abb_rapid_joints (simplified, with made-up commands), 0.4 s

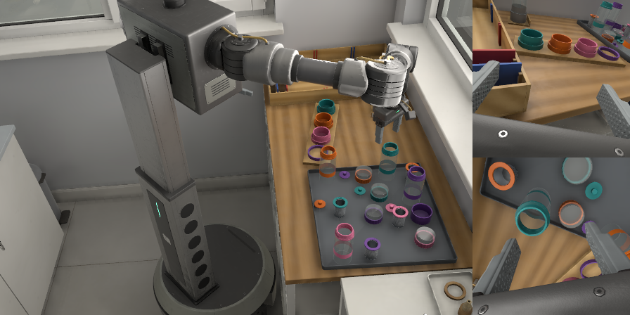R joints 88 70 -104 99 -75 -3 33, 438 -515 217, 0 1 -100, -100 7 0, 73. L joints 4 31 -26 90 -41 17 16, 447 123 113, 38 -91 -17, -92 -39 0, 110. Torso joints 912. Base. Camera -691 -1180 1305, 45 59 -68, 74 -67 -9
T_ROB_R: MoveAbsJ [88.4,69.6,-103.8,99.0,-74.7,-2.7,33.2], v10, fine, tool0;
T_ROB_R: g_MoveTo 73.3;
T_ROB_L: MoveAbsJ [4.1,31.1,-25.9,89.8,-41.4,17.4,15.6], v10, fine, tool0;
T_ROB_L: g_MoveTo 110.0;
Set_torso [911.7];
Set_base [0.0,0.0,0.0];

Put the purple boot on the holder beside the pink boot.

T_ROB_R: MoveAbsJ [88.8,76.5,-105.8,86.2,-73.0,1.0,31.5], v300, fine, tool0;
